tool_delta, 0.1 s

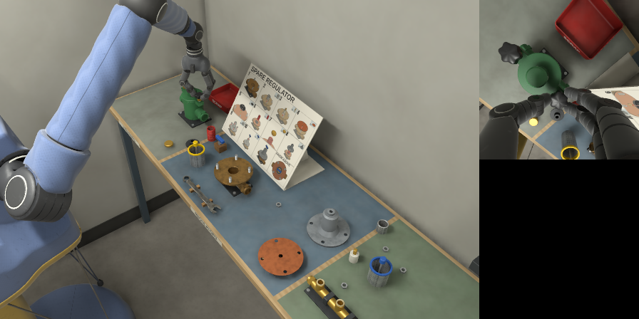R -187 1077 1545, 0 100 0, 97 0 -23, 21, tips 0 -24 175, 15 18 178, -15 20 177. Base. Camera 1233, -2 68 73, 100 2 0

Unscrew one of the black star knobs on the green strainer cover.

R499499499500500453485t500538479i500468484m500468485 B500500500
